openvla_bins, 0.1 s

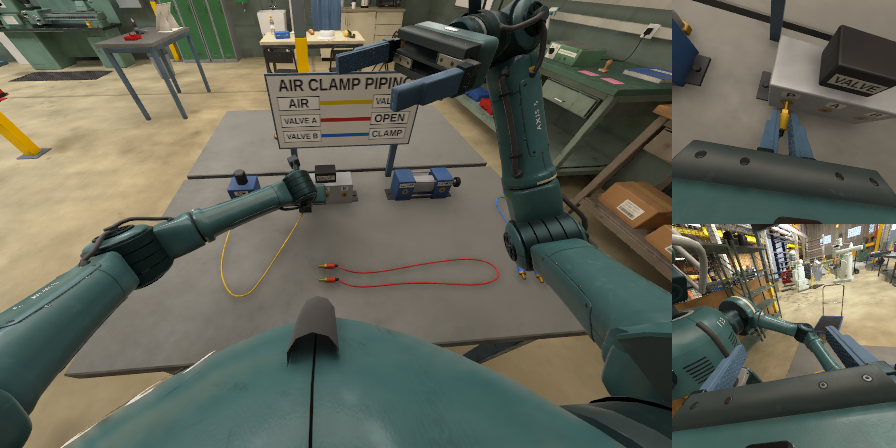R 39 -164 251, -89 40 -21, -44 -69 58, 110. L -86 -71 688, -4 3 100, 100 -6 4, 13. Base. Head -4 48. Camera 1374, 0 -67 -74

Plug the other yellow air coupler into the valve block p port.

128 128 128 128 128 128 255 128 127 129 128 128 128 0 128 128 128 128 128
